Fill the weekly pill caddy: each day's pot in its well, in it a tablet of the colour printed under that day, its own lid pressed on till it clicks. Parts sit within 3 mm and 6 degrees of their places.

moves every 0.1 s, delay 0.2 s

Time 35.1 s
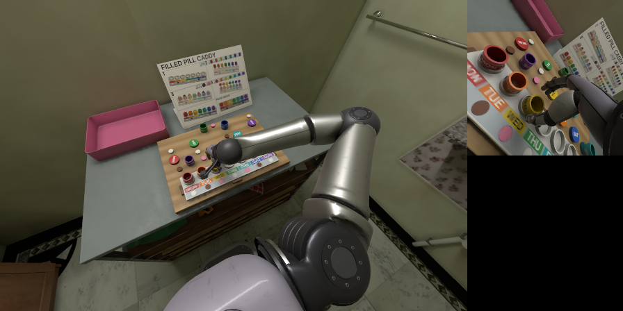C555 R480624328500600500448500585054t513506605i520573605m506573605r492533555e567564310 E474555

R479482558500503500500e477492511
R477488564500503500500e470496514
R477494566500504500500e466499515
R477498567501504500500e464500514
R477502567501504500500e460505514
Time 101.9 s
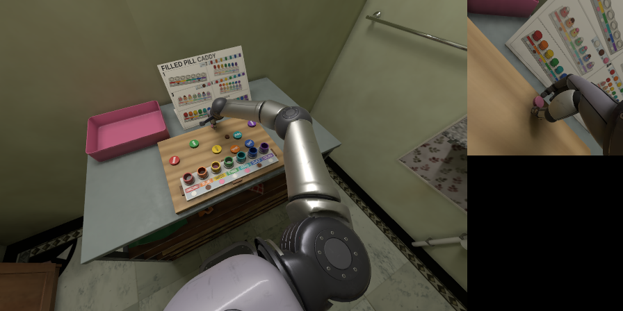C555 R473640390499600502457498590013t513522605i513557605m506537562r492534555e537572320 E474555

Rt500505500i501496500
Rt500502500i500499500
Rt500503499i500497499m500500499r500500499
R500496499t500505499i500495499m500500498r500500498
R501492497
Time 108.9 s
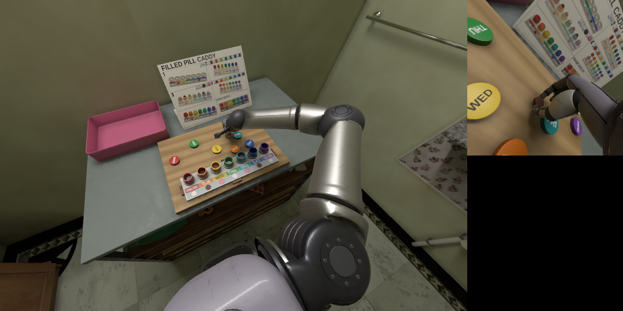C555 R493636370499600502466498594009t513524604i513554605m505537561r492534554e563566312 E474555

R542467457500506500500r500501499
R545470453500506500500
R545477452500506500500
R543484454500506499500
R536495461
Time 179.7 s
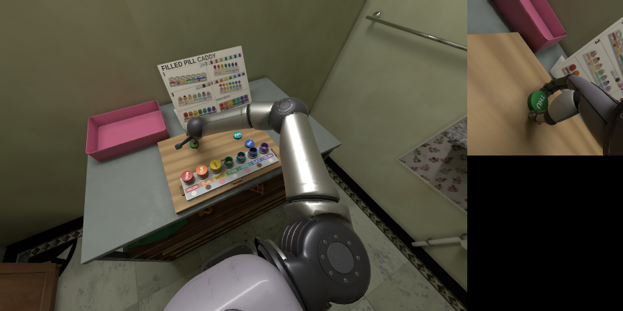C555 R454640361500600500449500586040t513512605i520564606m505564606r492534555e532566320 E474555

R507481494t500512499i500498499m500495499r500500498e512493499
R514472488500501500500t501514498i500497499m500495498
R527466479500502500500t500510499m500496499r500500497
R539464471500503500500t500510499m500494499
R548466464500503500500i499495500r500500498
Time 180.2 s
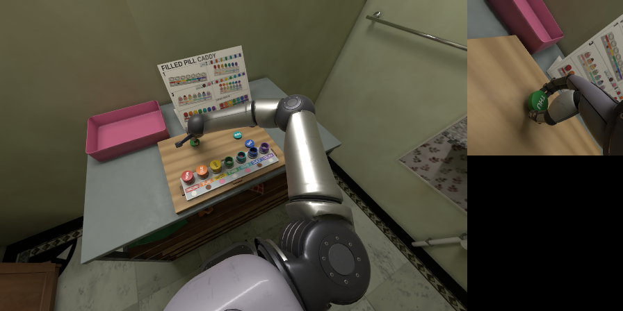C555 R459631357500600500450500587038t513514604i520564605m505564605r492534553e538562319 E474555

R553470460500503500500t501512498i499494499m500493498r500500498
R556475458500503500500t501514498m500492498r500500498e564495477
R557481457500504500500i499494499r500500498e565502473
R556489458r500500498e560511471
R552496460499504499500r500501498e555515470
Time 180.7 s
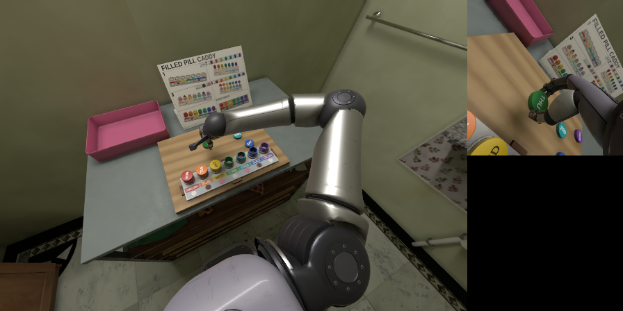C555 R477622344499600501454499589037t513513605i520563605m505563605r492534550e561557312 E474555

R541507468
R529515476
R517518486
R508515493500501500500r500501499
R503510497
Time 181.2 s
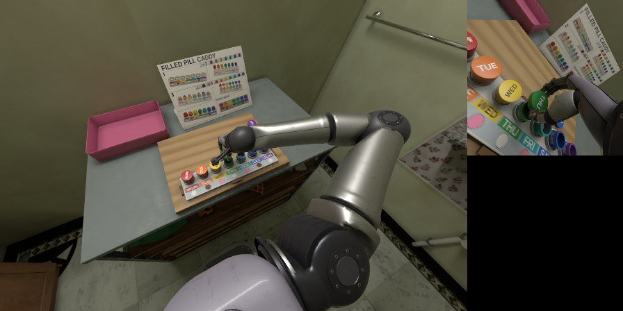C555 R493624333500600500457500590037t513513605i520563605m505563605r492535548e577563303 E474555

hold
hold
R499500499
hold
hold
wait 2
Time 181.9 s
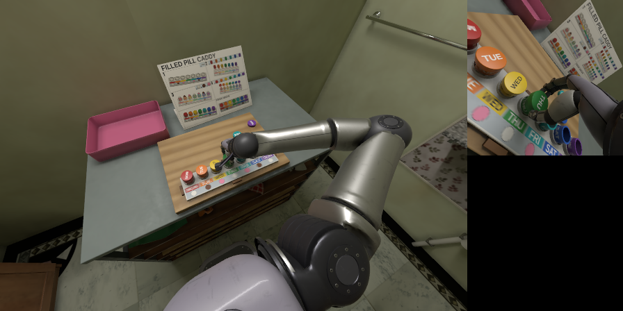C555 R494626332500600500458500591037t513513605i520563605m505563605r492536547e577564303 E474555

R500502500
R500504501
R500507501
R500508500
R500508499
R499506499
hold
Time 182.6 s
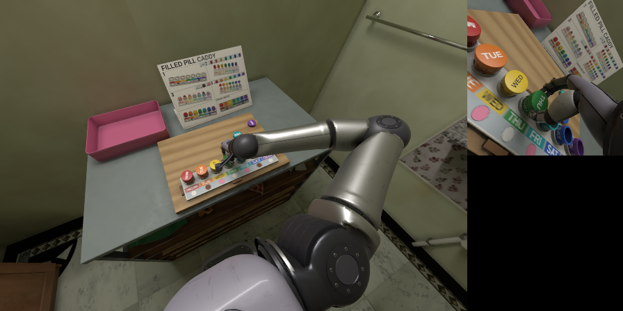C555 R494629332500600500458500591037t513513605i520563605m505563605r492536547e577565303 E474555

hold
hold
R500504500t502518496i500492499m500491497
R500507500t503530491i499486497m499485495
R500510500t504538486i498482495m499481493
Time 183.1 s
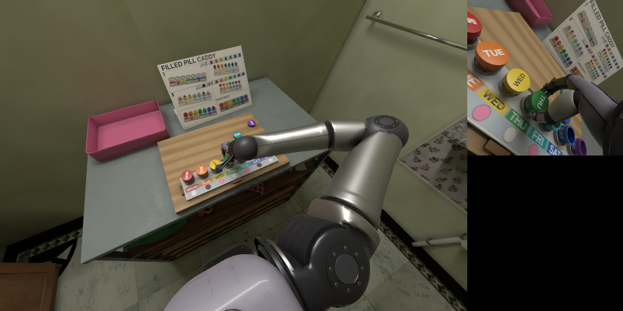C555 R494630332500600500458499591037t513514604i520563605m505563605r492536547e577565303 E474555

R500512499i498482495
R500512500t504539485i498480495m500480493r500501500
R500510500499500499500
R500504500
R500498500
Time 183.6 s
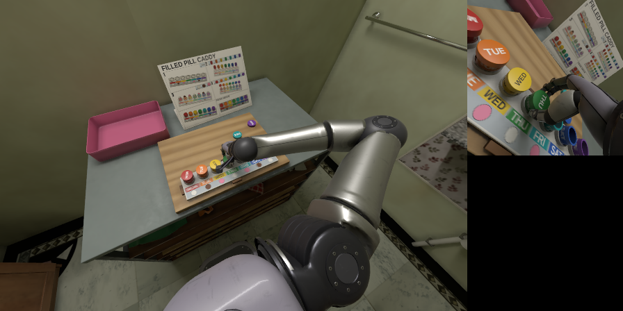C555 R494631333499600501457498590035t514515604i520562605m504562604r492536547e576565304 E474555

R500495500
R500492500
R499492499
R499493499t502536487i498482495m500482494r500500499
Rt501528491i498486496m500486495
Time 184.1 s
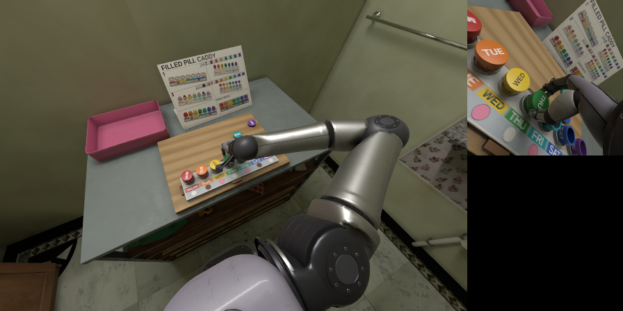C555 R494629332500600500457500590035t514515605i520562605m505562605r492536547e577565303 E474555

hold
Rm500485495
hold
hold
R499502500
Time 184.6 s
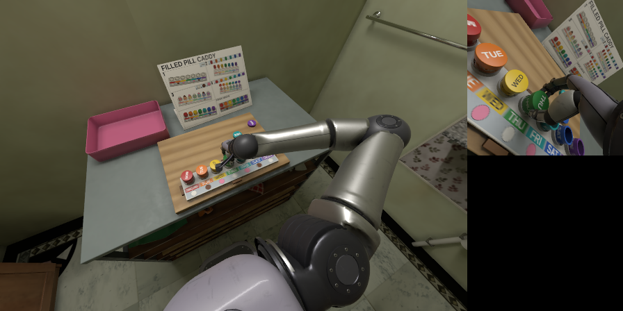C555 R494628332500600500457500590035t514514604i520562605m505562605r492536546e577564303 E474555

R498505501
R498507501
R498507500
R499505500
hold
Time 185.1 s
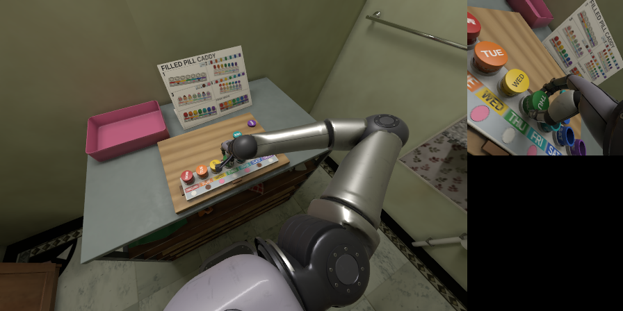C555 R494630333500600500457500590035t513514604i520562605m505562605r492536546e576565304 E474555

Rt502532490
Rt503535488i498484496m499483494
Rt504538485i498482495m499482493
Rt504540485m500481493
Rt503531490i499486496m501485495
Rt500511498i499495499m501495499
Rt500499500i500501500m499501500
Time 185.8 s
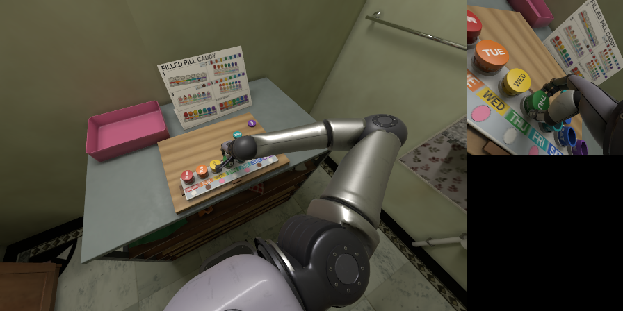C555 R494630333500600500457500590035t514514604i520561605m504561605r492536546e576565304 E474555

R499500500t500498500i499502500m499502500
Rt500498500i500504500m499504500
R499499500t500497500i500504500m500504500
R499497500t499490499i500512500m500512500r500499504
R500491500t499490499m501510500r500497505
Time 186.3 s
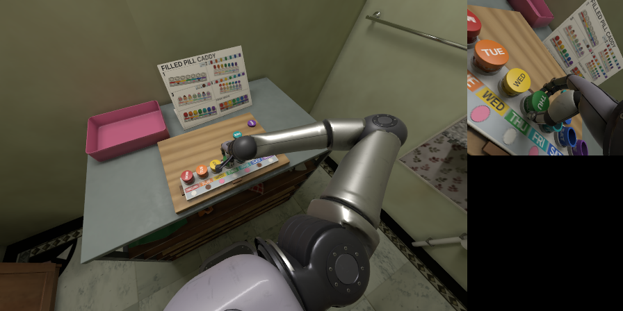C555 R494630333500600500457500590042t514510604i520565605m504565605r492536546e576565304 E474555

R500485502t499494500m501508500r500498506
R503477512500501500500t500499500r500499505
R505472525500503500500r500500504
R509476543500505500500t500501500
R512485558500507500500
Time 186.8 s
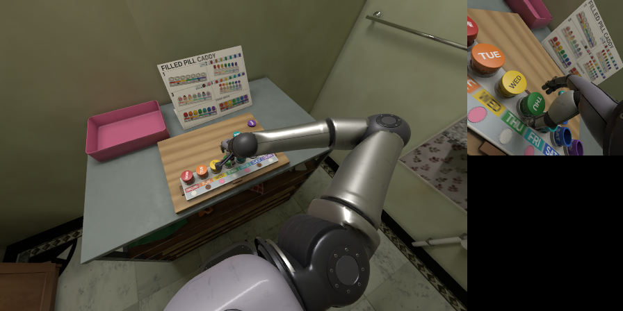C555 R494626335500600500458500591061t513502604i520575605m505576605r492534553e577563302 E474555

R515498567500508500500e490500508
R516508570500508500500
R515517567500508500500
R514523561501507500500
R511527548501506500500
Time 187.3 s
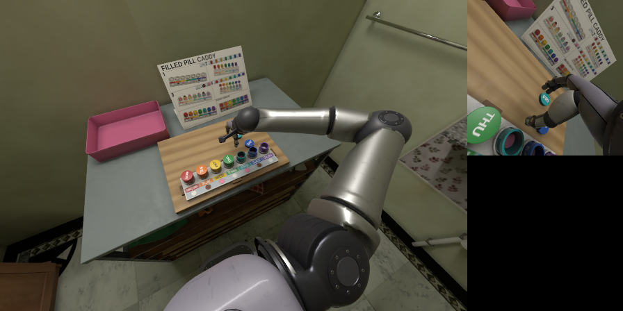C555 R499623357500600499466501594061t513502604i520576605m505576605r492534555e574562305 E474555

R508528535501505500500
R505524520
R502518509
R500511502
hold
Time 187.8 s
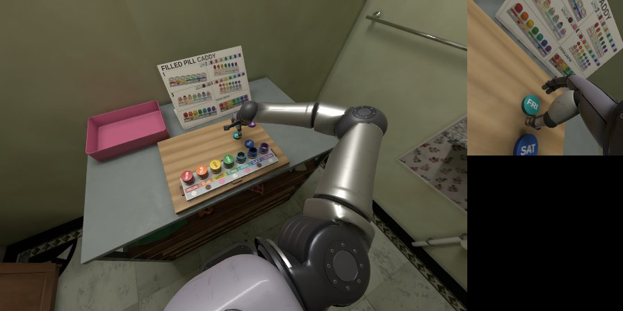C555 R503633374500600500473500596061t513502604i520576605m505576605r492534555e568564309 E474555

hold
R500500499
hold
hold
R500505499t500507500i500494500m500495500
R500511499
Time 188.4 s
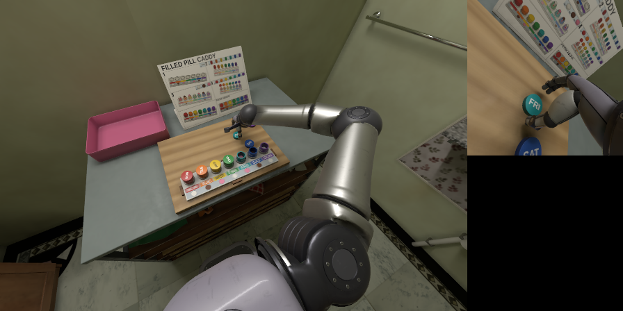C555 R503635374500600500473500596061t513502604i520576605m505576605r492534555e567565310 E474555

R500515499t500507500i500494500m500495500
R500514499t500505500i500494500m500495500
Rt500505500i500495500m500495500
Rt500504500i500495500m500495500
Rt500504500i500495500m500495500
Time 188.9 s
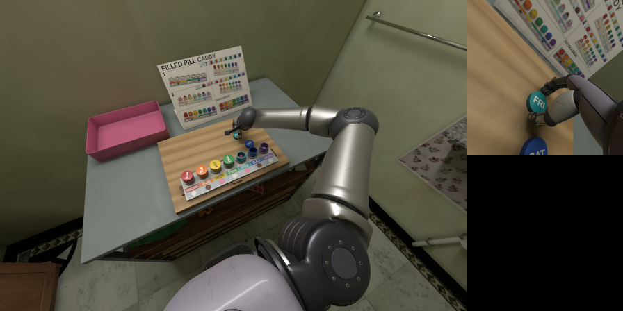C555 R504640374500600500473500596044t513511604i520566605m505568605r492534555e566566310 E474555

Rt500504500i500498500m500495500
Rt500499500i500501500m500495500
Rt500502500i500499500m500499500
R500496498t500508499i500496499m500498499r500500499
R500491496t501512499i500495500m500497499r500500497
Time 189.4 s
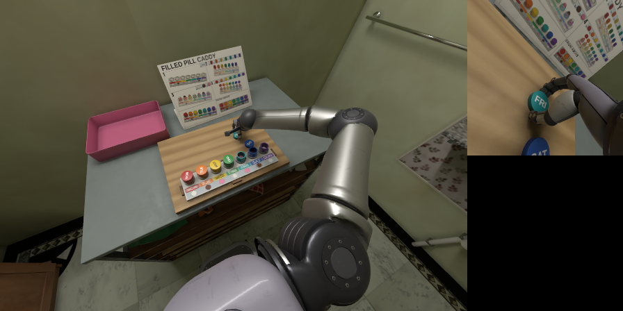C555 R503640374500600500473500596040t513511604i520565605m505563605r492534555e566566311 E474555

R500484488500499500500t500509499m500497499
R501477478t501509499m500496499
R502470465500498500500i499495499r500500498
R503465453500498500500t501511499i499493499m500494499r500500498
R504465444500497500500t501512499r500500498e534503473
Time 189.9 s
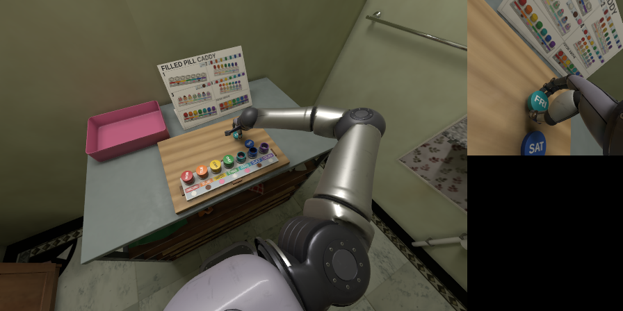C555 R504634369500600500472500596038t513514604i520564605m505564605r492534552e571564307 E474555

R504467439500497499500t501514498i499493499m500493499r500500498e534508472
R504474439500497499500t501515497i499492498m500493498r500500498
R504482442500497499500i499492499r500501498
R503496452
R502508465500498500500r500501499
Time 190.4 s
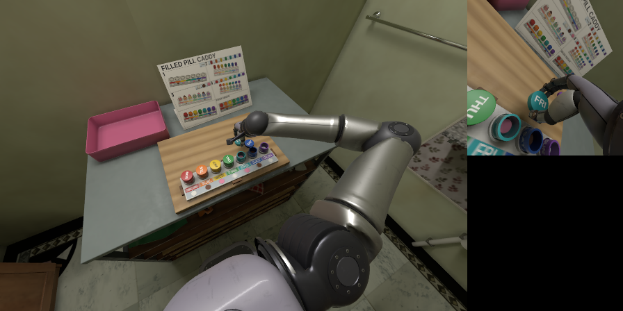C555 R506622347500600500469500595037t513514605i520563605m505563605r492534549e583567297 E474555

R500514479
R500514490
R499509496r500501499
R499505498
hold
